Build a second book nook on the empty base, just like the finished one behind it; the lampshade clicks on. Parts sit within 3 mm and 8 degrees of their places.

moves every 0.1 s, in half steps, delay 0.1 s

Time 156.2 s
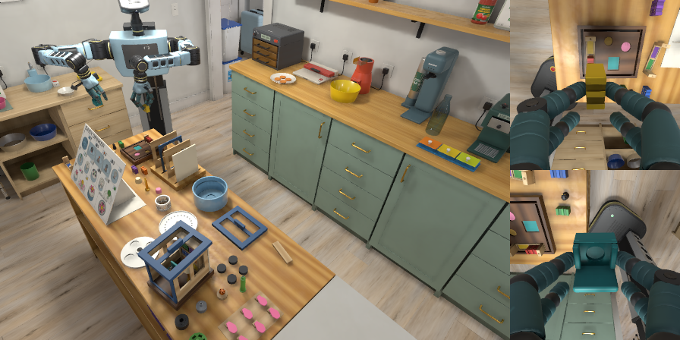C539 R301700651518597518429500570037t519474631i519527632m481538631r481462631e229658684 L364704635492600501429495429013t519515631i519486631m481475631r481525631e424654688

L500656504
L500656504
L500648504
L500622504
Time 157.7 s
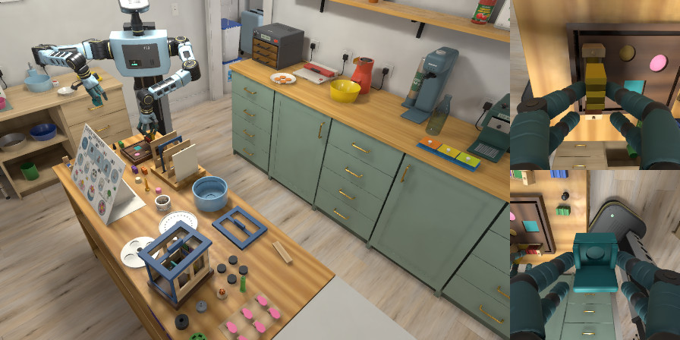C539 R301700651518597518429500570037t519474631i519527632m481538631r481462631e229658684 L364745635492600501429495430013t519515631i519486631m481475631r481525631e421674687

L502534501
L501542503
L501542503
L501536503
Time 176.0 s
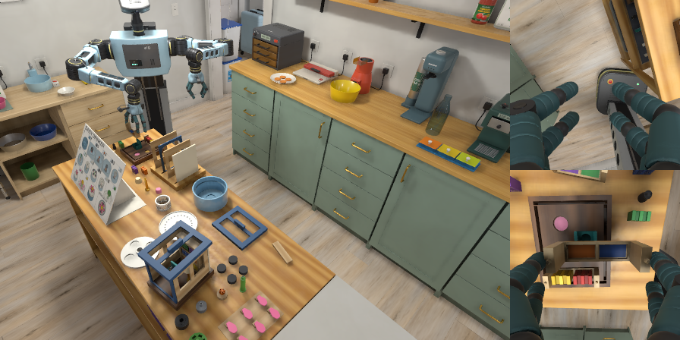C539 R351733634489599490430500571101t519444631i519562630m481566631r481434631e280664657 L430702669500600500405500470033t519525631i519475631m481474631r481526631e466658736

R599530520
R564524514
R532512507
hold
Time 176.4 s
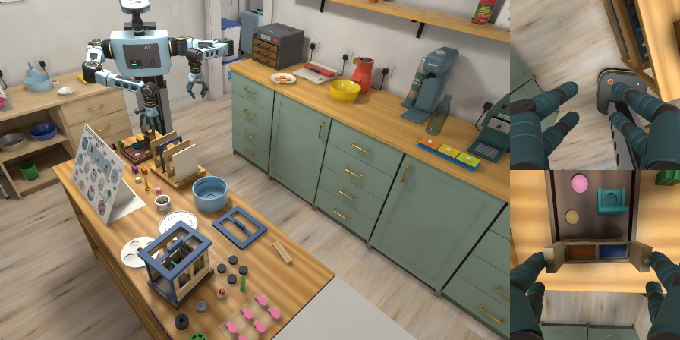C539 R367738637490599490430500571101t519444631i519562630m481566631r481434631e298668659 L430702669500600500405500470033t519525631i519475631m481474631r481526631e466658736

R500500500
hold
hold
hold
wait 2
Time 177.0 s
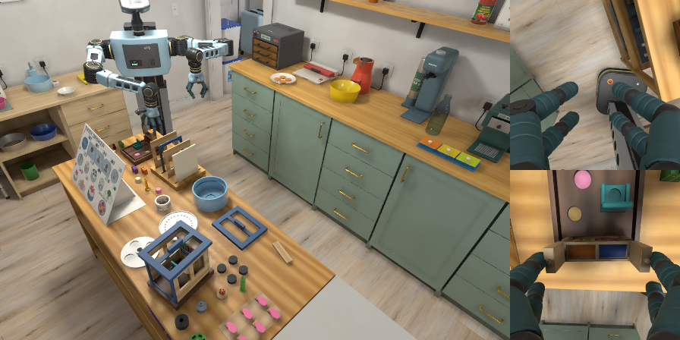C539 R368739637490599490430501571101t519444631i519562630m481566631r481434631e300669659 L430702669500600500405500470033t519525631i519475631m481474631r481526631e466658736

R495500502
hold
hold
R497498501
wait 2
R499504502499500502500
R501508503
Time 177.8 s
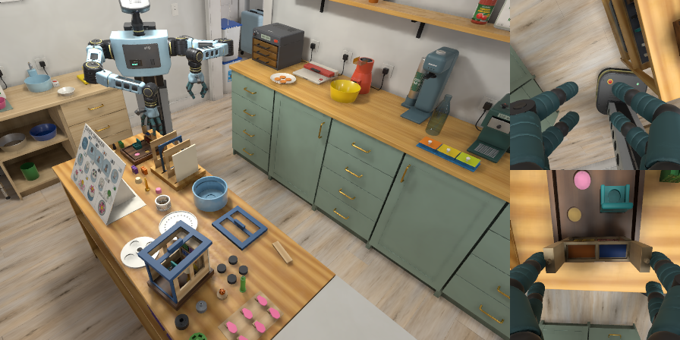C539 R368739637490599490430501571101t519444631i519562630m481566631r481434631e299669659 L430702669500600500405500470033t519525631i519475631m481474631r481526631e466658736

R500512504
R498510504
R497508501
R497506501
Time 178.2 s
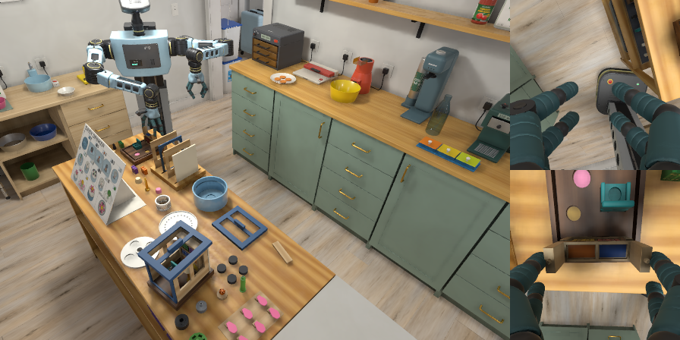C539 R368740637489599489430500571101t519444631i519562630m481566631r481434631e300670659 L430702669500600500405500470033t519525631i519475631m481474631r481526631e466658736

R497506501
R497506501
R497508501
R496506503
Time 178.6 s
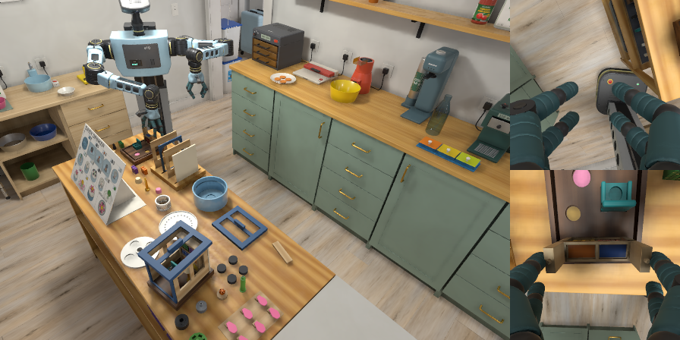C539 R368742637489599489430500571101t519444631i519562630m481566631r481434631e301670659 L430702669500600500405500470033t519525631i519475631m481474631r481526631e466658736

R496504503
hold
hold
hold
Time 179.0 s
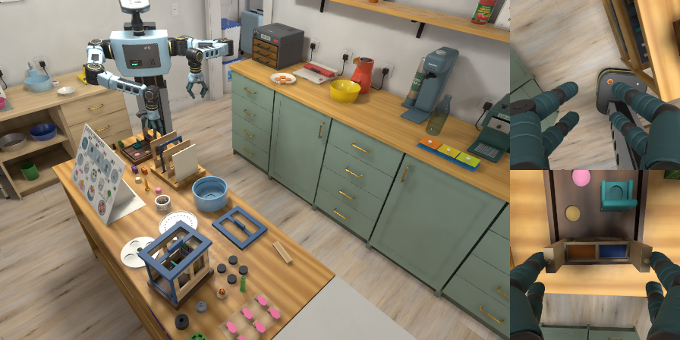C539 R368743637489599489430500571103t519443631i519563630m481566631r481434631e301671659 L430702669500600500405500470033t519525631i519475631m481474631r481526631e466658736

Rt500500499i500498501
Rt500501500i500501500
Rt500498500i500502500
Rt500496501i500504500
Rt500495501i500504500
R499496502t500493500i500504500
R499488502t500494500i500502501
R497476501i500500501
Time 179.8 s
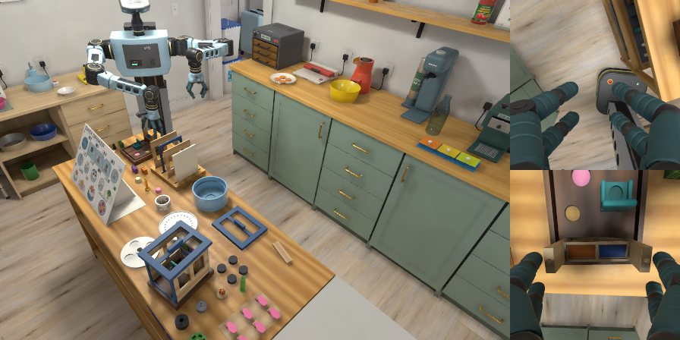C539 R368743637489599489430500571112t519437632i519567630m481566631r481434631e301671659 L430702669500600500405500470033t519525631i519475631m481474631r481526631e466658736

R496460503
R497448501i500498501
R497456501
hold
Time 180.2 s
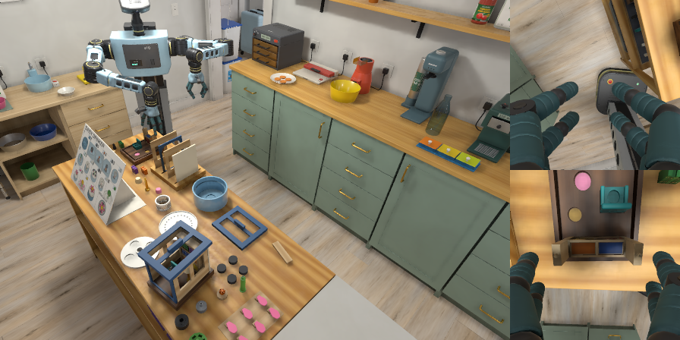C539 R368736637489599489430500571112t519434632i519567631m481566631r481434631e300668659 L430702669500600500405500470033t519525631i519475631m481474631r481526631e466658736

hold
hold
hold
R485488495502484501500t500512500i500488500m500488500r500512500
R471476486505468503500
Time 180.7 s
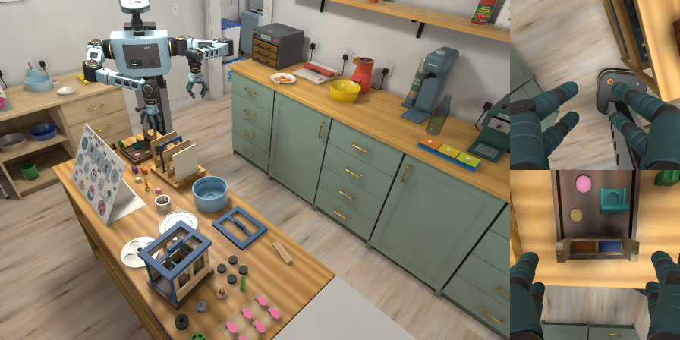C539 R368734637489599489430500571112t519434632i519566631m481566631r481434631e300667659 L430702669500600500405500470033t519525631i519475631m481474631r481526631e466658736

R455468478508456502500t500510499i500489499m500489499r500511499
R447468476508450502500t500509499i500490499m500490499r500510499
R441474475509448500500t500510500i500489500m500489500r500511500
R440482477508448502500t500511500i500488500m500488500r500512500
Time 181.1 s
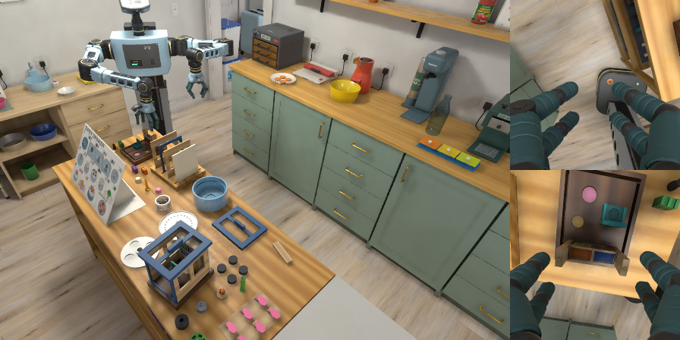C539 R362730634491599490416497555089t519447631i519553631m481553631r481447631e294665658 L430702669499600500405499470033t519525631i519475631m481474631r481526631e466658736

R441492480508454502500t500511500i500488500m500488500r500512500
R446498482506460501500t500511500i500488500m500488500r500512500
R451502487506466501500t500511500i500488500m500488500r500512500
R454506489504470500500t500512500i500488500m500488500r500512500
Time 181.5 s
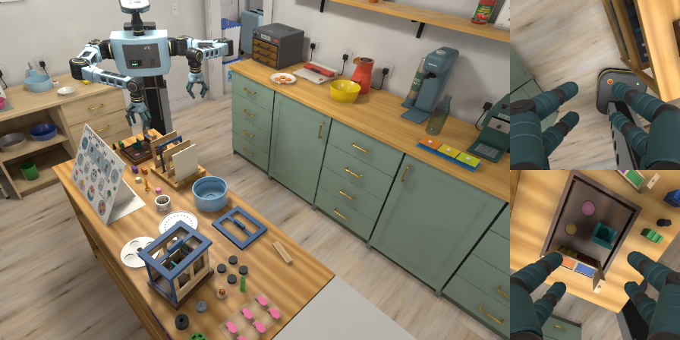C539 R353728630493599492405495529062t519461631i519539631m481540631r481460631e284664657 L430702669500600500405499470033t519525631i519475631m481474631r481526631e466658736

R456508490504472500500t500508500i500492500m500492500r500508500
R456508490504474500500t500507498i500489498m500489498r500511498
R456510490504474500500t500504500i500496500m500496500r500504500
R456512490503476499500t500508498i500489497m500489497r500511497
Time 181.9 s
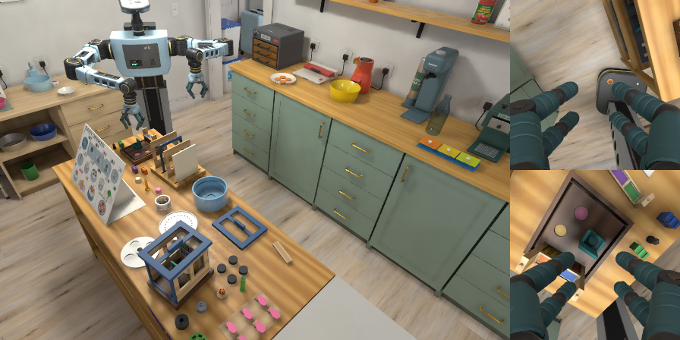C539 R346729628494600494401495512039t519473631i519528631m481528631r481472631e278664657 L430702669500600500405499470033t519525631i519475631m481474631r481526631e466658736

R454514489503476499500t500516495i500477492m500477492r500523492
R453514490503476499500t500499501i500501501m500501501r500499501
R453516490502476501500t500494502
R453516492502476501500
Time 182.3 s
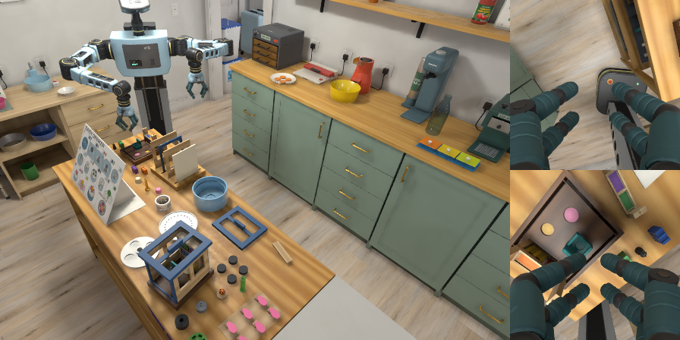C539 R339732626495600495400495498012t519484628i519512627m481513627r481487627e271665658 L429702669500600500405499470033t519525631i519475631m481474631r481526631e466658736

R451518491503474499500
R451520491504474500500
R451522491504474500500m500501500r500499500
R450524493503472499500
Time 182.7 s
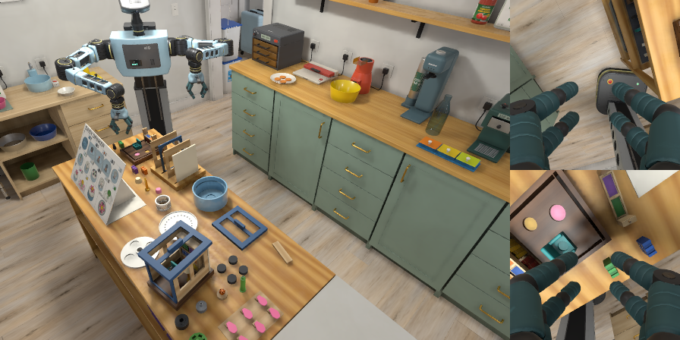C539 R331735624496600496401495484033t519475631i519524631m481525631r481475631e265666660 L429702669500600500405499470033t519525631i519475631m481474631r481526631e466658736

R445528493503468499500
R441530493503464499500
R440534491503462499500
R440536491505462498500
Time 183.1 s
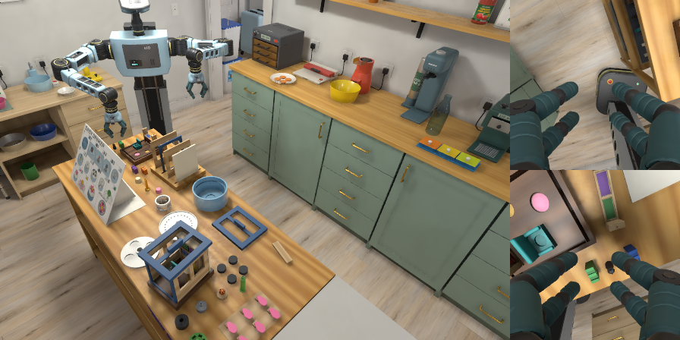C539 R323739623497600497406496466033t519475631i519525631m481525631r481475631e259668662 L429702669500600500405500470033t519525631i519475631m481474631r481526631e466658736

R439540488505460498500
R436542484504458497500
R440542486504458497500
R446538487503464499500
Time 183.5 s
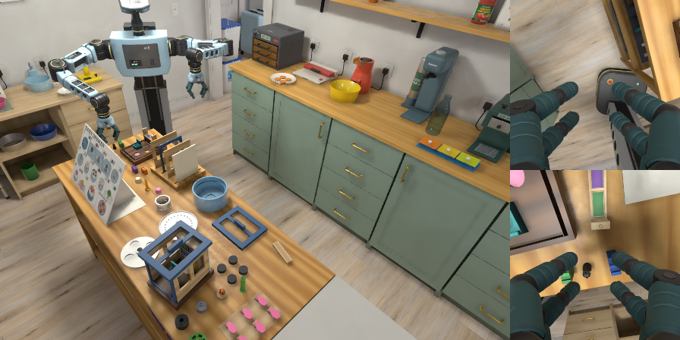C539 R313746621498600499416498445033t519475631i519525631m481525631r481475631e254670664 L429702669500600500405500470033t519525631i519475631m481474631r481526631e466658736

R466524492501476498500
R481512497
hold
R499500502500498500500
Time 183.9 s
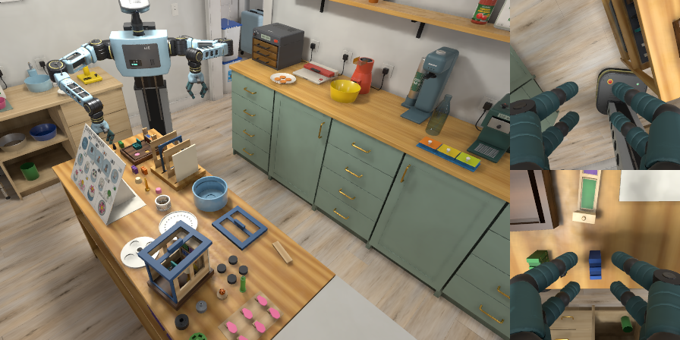C539 R306751619499600500426500433033t519475631i519525631m481525631r481475631e251672666 L429702669500600500405500470033t519525631i519475631m481474631r481526631e466658736

hold
hold
hold
R499518502e509502495
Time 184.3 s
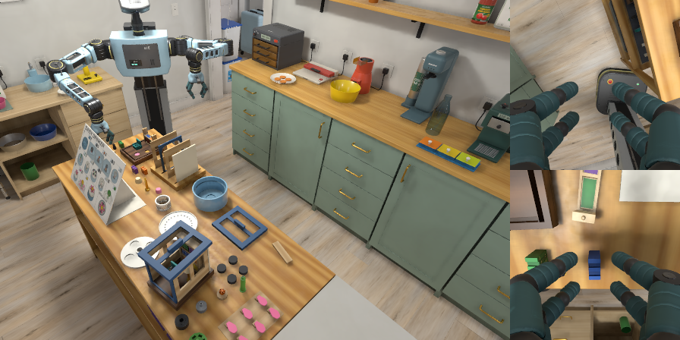C539 R306751619499600500427500432033t519475631i519525631m481525631r481475631e251672666 L429702669500600500405500470033t519525631i519475631m481474631r481526631e466658736

R499538502
R499554502498500499500
R499558502
R498550504
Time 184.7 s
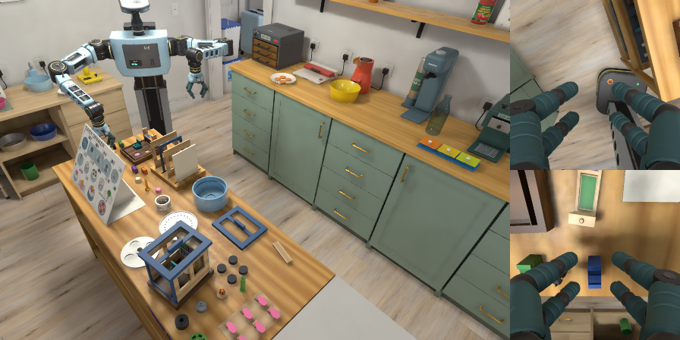C539 R306757619500600500427500432033t519475631i519525631m481525631r481475631e252673666 L429702669500600500405500470033t519525631i519475631m481474631r481526631e466658736

R497538501
R499522502
R499510502
hold
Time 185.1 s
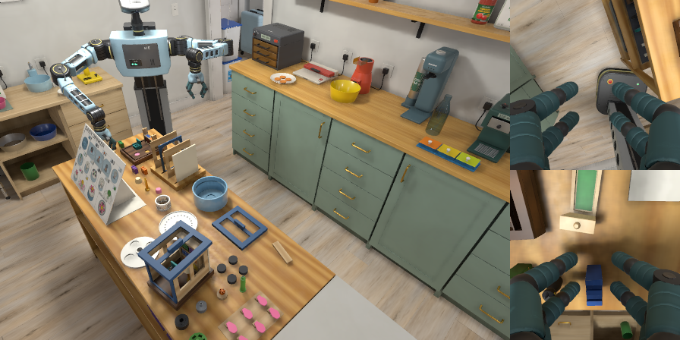C539 R306764619500600500427500432033t519475631i519525631m481525631r481475631e254676665 L429702669500600500405500470033t519525631i519475631m481474631r481526631e466658736

hold
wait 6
Rm500492500r500508500
hold
Rm500492500r500508500
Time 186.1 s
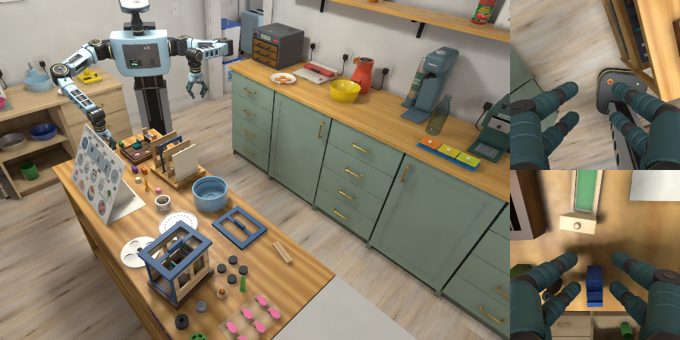C539 R306764619500600500427500432033t519475631i519525631m481522631r481478631e254677665 L429702669500600500405500470033t519525631i519475631m481474631r481526631e466658736

Rm500494500r500506500
hold
Rm500497500r500503500
Rm500496499r500504499
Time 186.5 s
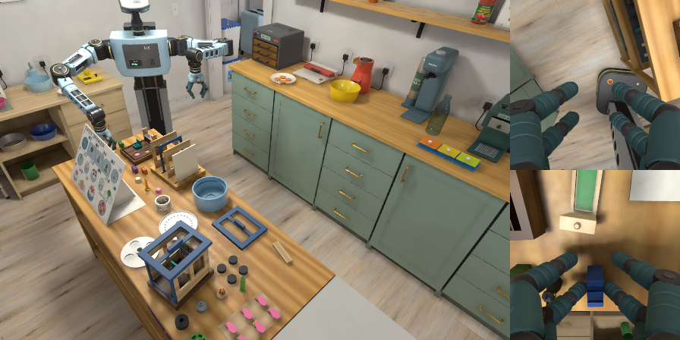C539 R306764619500600500427500432033t519475631i519525631m481516632r481484632e254677665 L429702669500600500405500470033t519525631i519475631m481474631r481526631e466658736

Rm500494499r500506499
Rm500493498r500508498
Rm500492498r500510497
Rm500491497r500511496
Rm500490496r500511496
hold
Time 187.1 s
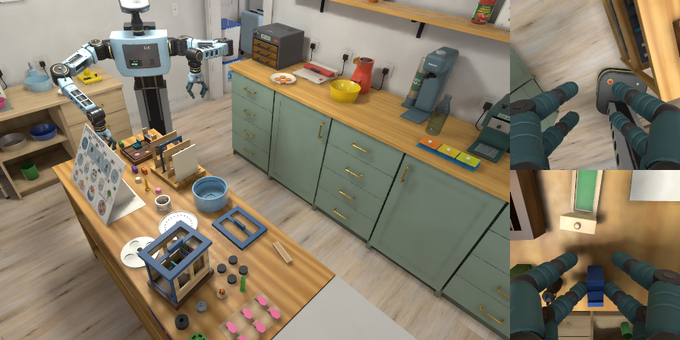C539 R306764619500600500427500432033t519475631i519525631m481515632r481485632e254677665 L429702669500600500405500470033t519525631i519475631m481474631r481526631e466658736

hold
R505476504
R511448505
R529414510
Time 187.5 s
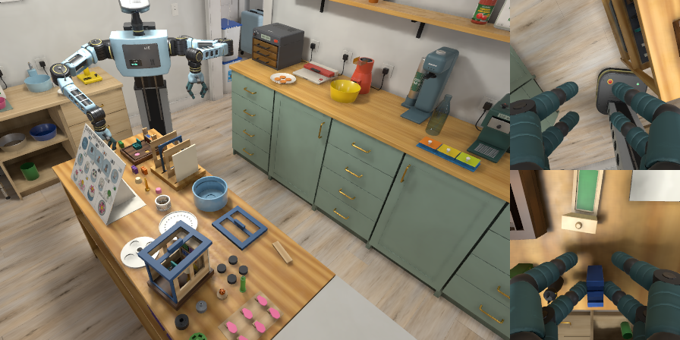C539 R306762619500600500427500432033t519475631i519525631m481515632r481485632e254676665 L429702669500600500405500470033t519525631i519475631m481474631r481526631e466658736

R551392514502500501500
R582392523504500502500
R609404527505498504500
R629422532506498505500e592472463
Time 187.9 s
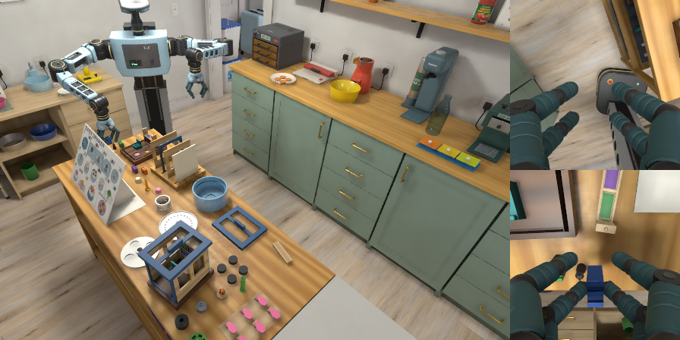C539 R315746621499600500427500432033t519475631i519525631m481515632r481485632e254671664 L429702669500600500405500470033t519525631i519475631m481474631r481526631e466658736

R641434536507498508500e611474465
R644440538507498508500
R646446538506498505500
R642460541506498505500
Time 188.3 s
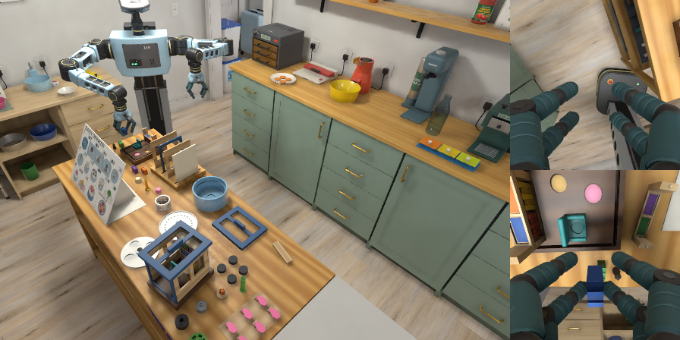C539 R339735627495600504428499431033t519475631i519525631m481515631r481485632e271666658 L429702669500600500405500470033t519525631i519475631m481474631r481526631e466657736

R634478541
R608494538
R578508532
R543508521
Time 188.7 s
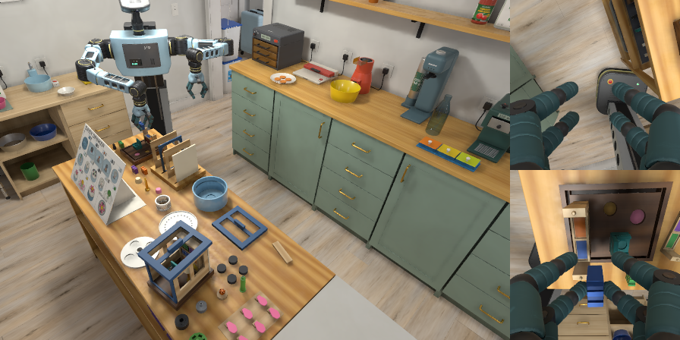C539 R360731633492599507428499431033t519475631i519525631m481515631r481485632e292666658 L430702669500600500405500470033t519525631i519475631m481474631r481526631e466657736

R517506511
hold
hold
hold
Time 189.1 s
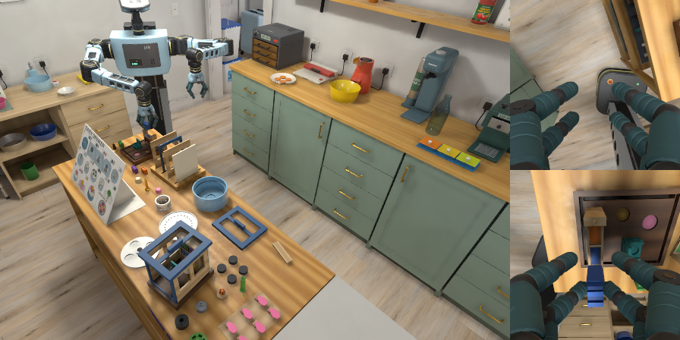C539 R364732635493600507428499431033t519475631i519525631m481515631r481485632e297666658 L429702669500600500405500470033t519525631i519475631m481474631r481526631e466657736

hold
R498500499
R498504499
R498514499
R499524502
R499536502
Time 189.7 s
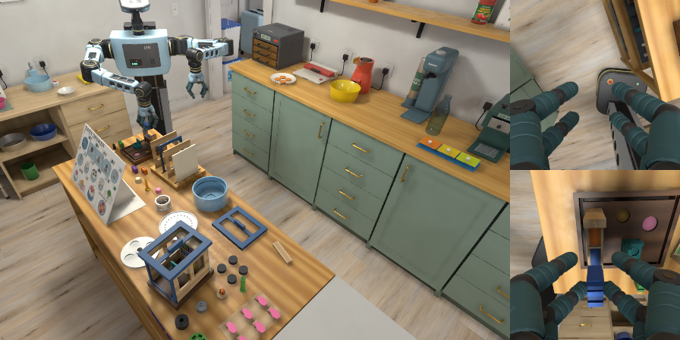C539 R364733634493600506428499430033t519475631i519525631m481515631r481485632e297667658 L430702669500600500405500470033t519525631i519475631m481474631r481526631e466657736

R498544504
R496544503501498498500
R497538501
R497528501
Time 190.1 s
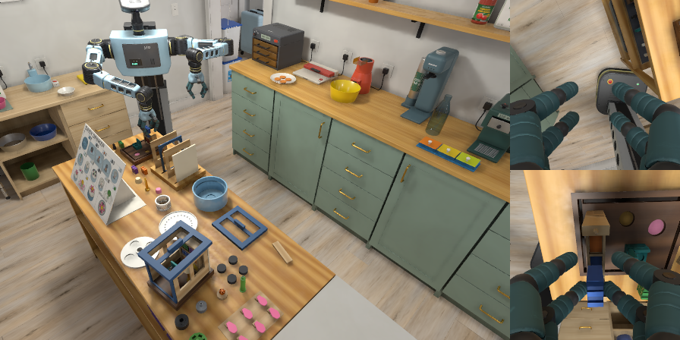C539 R364740634493600507428500430033t519475631i519525631m481515631r481485632e298670659 L430702669500600500405500470033t519525631i519475631m481474631r481526631e466657736

R497516501500500500500
R497508501
R496504503
hold
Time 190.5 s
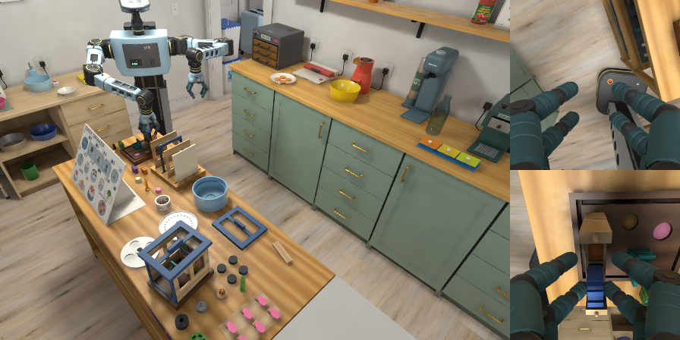C539 R364744634493600507429500430033t519475631i519525631m481515631r481485632e299672659 L430702669500600500405500470033t519525631i519475631m481474631r481526631e466657736

R499502502
hold
R500500500
R500500500498500499500
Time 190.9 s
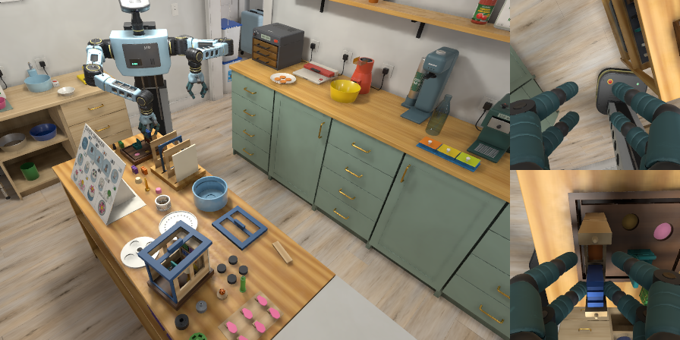C539 R364744634493599507429500430033t519475631i519525631m481515631r481485632e299672659 L430702669500600500405500470033t519525631i519475631m481474631r481526631e466657736

R497500501495500496500
R496500503493500492500
R496500505491500491500
R495500506491500491500
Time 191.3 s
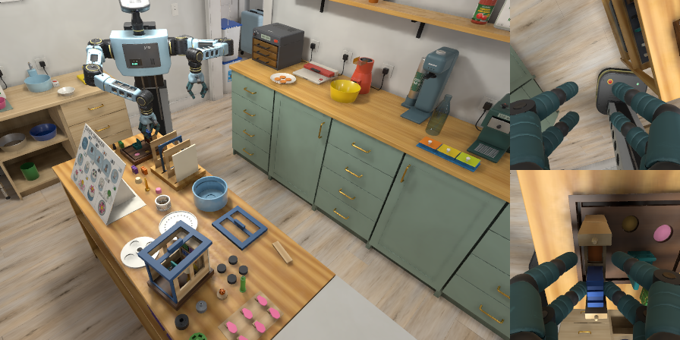C539 R365744634495600505429500430033t519475631i519525631m481515631r481485632e297672659 L430702669500600500405500470033t519525631i519475631m481474631r481526631e466657736

R495500506491500491500
hold
R496502503
hold
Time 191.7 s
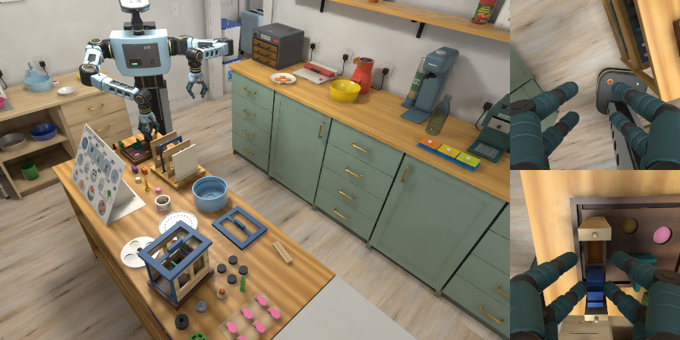C539 R364745634499600500428500430033t519475631i519525631m481515631r481485632e294672658 L430702669500600500405500470033t519525631i519475631m481474631r481526631e466657736

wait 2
Rm500499500r500501500
Rm500500501r500499500
Rt500498500i500502500m500502500r500498500
Rt500497500i500503500m500503500r500497500
R496498503t500501500i500501500
R496496503t500501500m500503500r500497500
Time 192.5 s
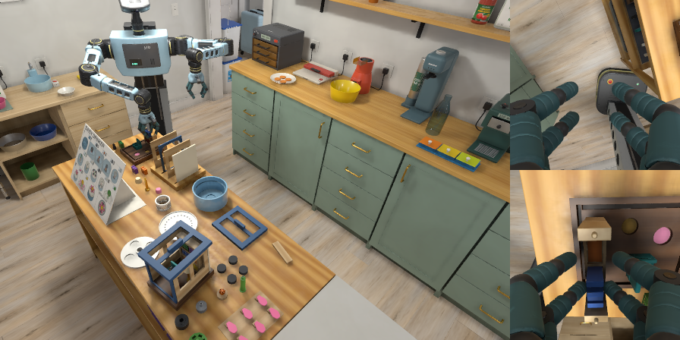C539 R364745634500600500429500430037t519473631i519526631m481518632r481483632e293672658 L430702669500600500405500470033t519525631i519475631m481474631r481526631e466657736

R497488501t500502500i500499500m500508499r500492499
R497478501m500507499
R497460501i500499500m500505499r500495499
R499448502
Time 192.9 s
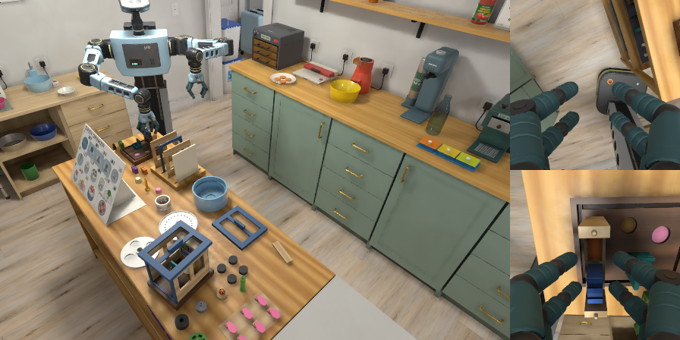C539 R364743635500600500429500430035t519475631i519526631m481524631r481476631e293671658 L430702669500600500405500470033t519525631i519475631m481474631r481526631e466657736

R499456502
hold
hold
hold
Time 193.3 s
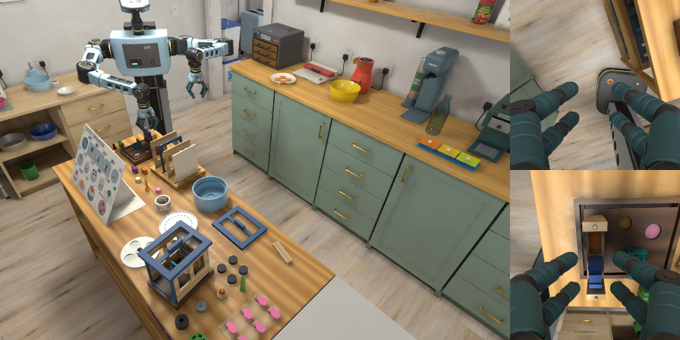C539 R364737635500600500429500430034t519475631i519525631m481525631r481475631e292668658 L430702669500600500405500470033t519525631i519475631m481474631r481526631e466657736

hold
R484486497500516500500t500503499i500495499m500496499r500504499
R470474489500536500500t500508498i500487497m500488497r500512497
R445460480500560500500t500504499i500494498m500495499r500505499
R427456475500578500500t500508498i500488496m500488497r500512497
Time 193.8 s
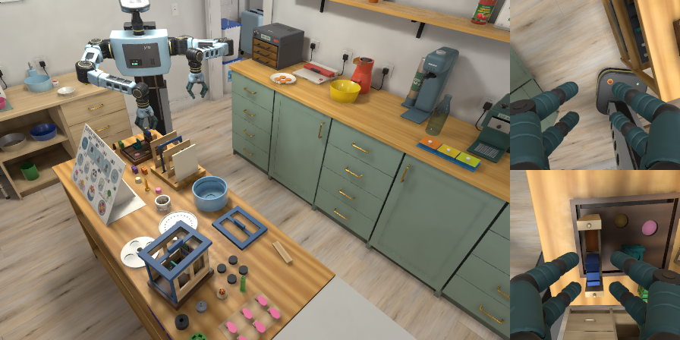C539 R362735634500600500423500436027t519478630i519521631m481522630r481479630e290667657 L430702669499600500405499470033t519525631i519475631m481474631r481526631e466657736

R418466475500578500500t500496502i500506502m500505502r500495502
R422482482500570500500t500496501i500507502r500494502
R432498489500556500500
R441508493500546500500t500498500e454494504
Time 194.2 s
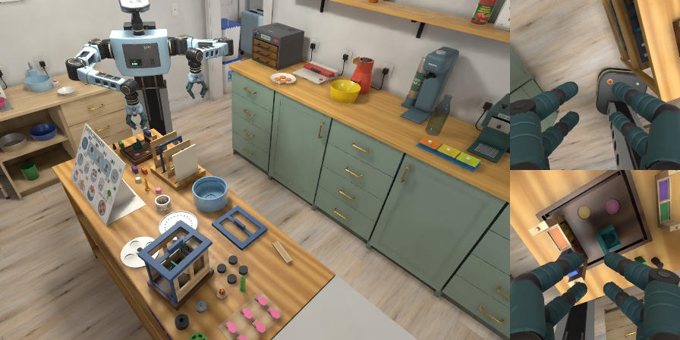C539 R351730630500600500404500473024t519479631i519519630m481519630r481481630e279665657 L429702669500600500405500470033t519525631i519475631m481474631r481526631e466657736

R448514497500538500500
R452518499500534500500
R453520501499532502500
R453522501499532502500
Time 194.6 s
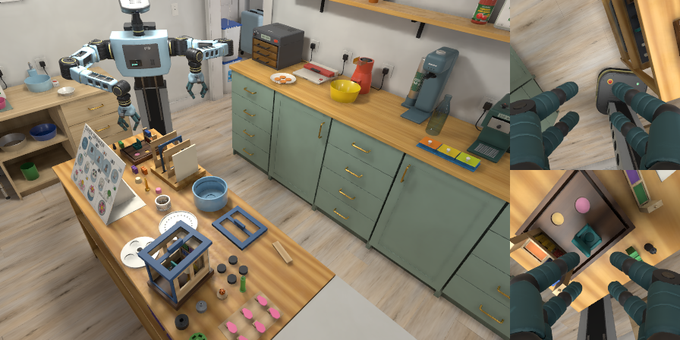C539 R342731629501600500400501497029t519477631i519523631m481523631r481477631e271664658 L430702669500600500405500470033t519525631i519475631m481474631r481526631e466658736

R452524503500534500500
R447528503500536500500
R434536503500546500500
R419546502500558500500
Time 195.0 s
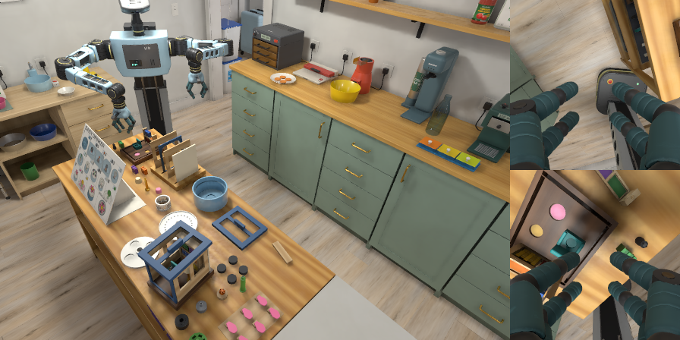C539 R334735629500600499401500517030t519477631i519523631m481523631r481477631e265665660 L429702669500600500405500470033t519525631i519475631m481474631r481526631e466658736

R399560502500574500500
R389570503500584500500
R397566505500576500500
R420552505500560500500
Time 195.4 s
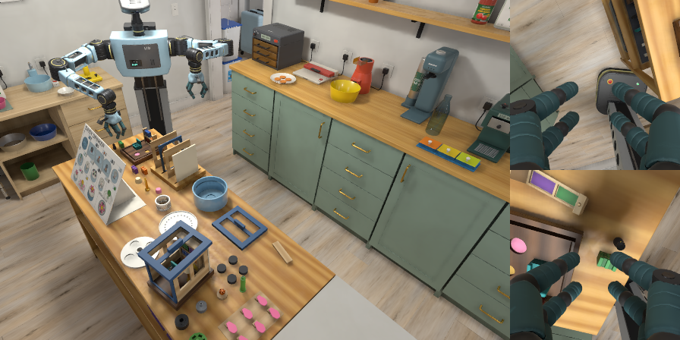C539 R319745629500600499415500553030t519477631i519523631m481523631r481477631e254669664 L429702669499600500405499470033t519525631i519475631m481474631r481526631e466658736

R452530503500536500500
hold
R492504503
hold
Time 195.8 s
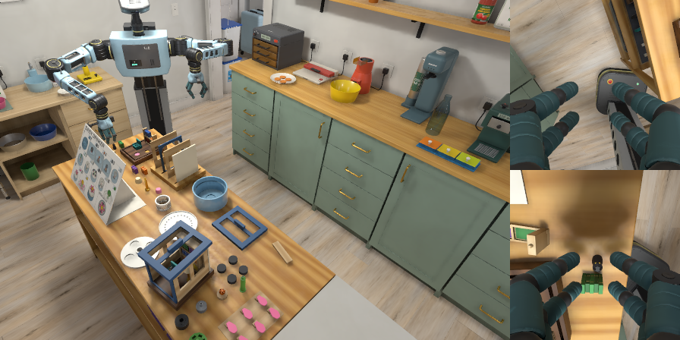C539 R308752629500600500432501574030t519477631i519523631m481523631r481477631e247671668 L429702669500600500405500470033t519525631i519475631m481474631r481526631e466658736

hold
hold
R496512503500504500500
R496526503502508501500
R494540504502510501500
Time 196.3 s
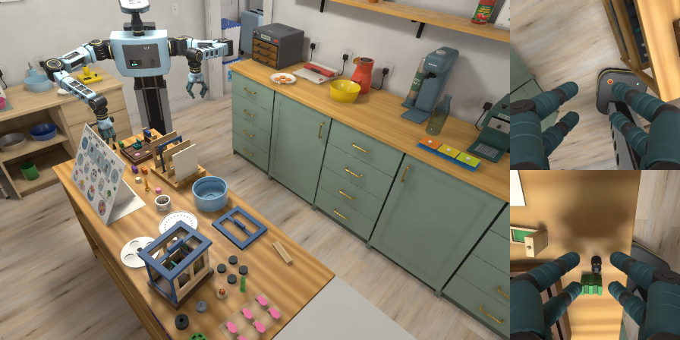C539 R308752629500600500433500574030t519477631i519523631m481523631r481477631e247671668 L429702669500600500405500470033t519525631i519475631m481474631r481526631e466658736

R496546505501510503500
R494546504
R496542505
R498532504
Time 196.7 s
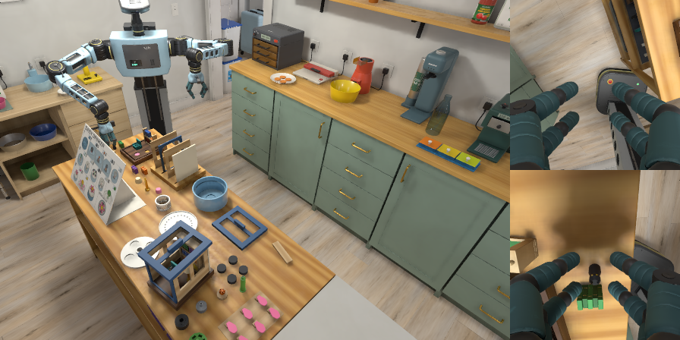C539 R307760629499600501437499578030t519477631i519523631m481523631r481477631e249675668 L429702669500600500405500470033t519525631i519475631m481474631r481526631e466658736

R499524502
R499514502
R499506502
hold
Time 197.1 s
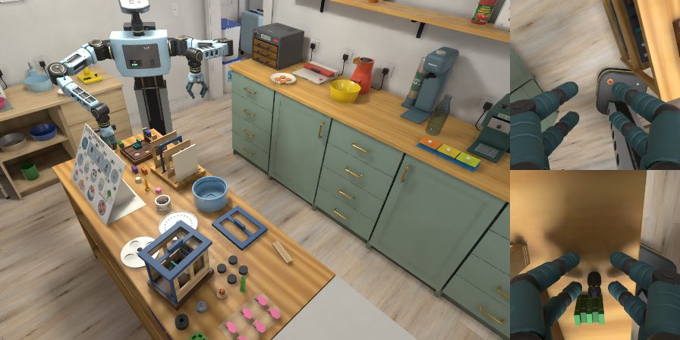C539 R307764630499600501437499578030t519477631i519523631m481523631r481477631e250676667 L429702669500600500405500470033t519525631i519475631m481474631r481526631e466658736

hold
Rm500493500r500507500
Rr500507500
Rm500492500r500507500
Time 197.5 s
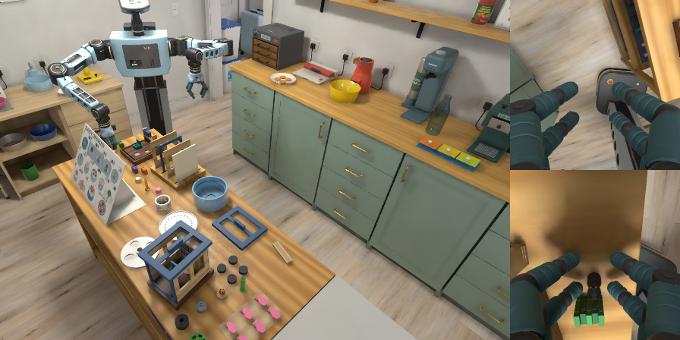C539 R307764630499600500437499578030t519477631i519523631m481520631r481480631e250676667 L429702669500600500405500470033t519525631i519475631m481474631r481526631e466658736

Rm500492500r500508500
hold
Rr500504500
Rm500496499r500504499
